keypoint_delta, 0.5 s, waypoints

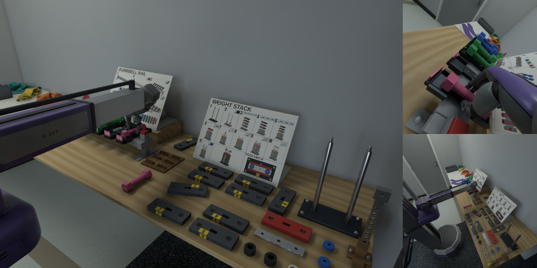R -315 517 1172, 0 100 0, -83 0 55, 23, tips 15 28 122, 24 66 123, 6 66 123, -8 29 64, -17 31 57. Base. Camera 630, 1 41 91, 100 -2 0

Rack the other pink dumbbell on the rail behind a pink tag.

R502469491513501492487501509t500493500i500508500m500508499r499503513l499501510 B500500500
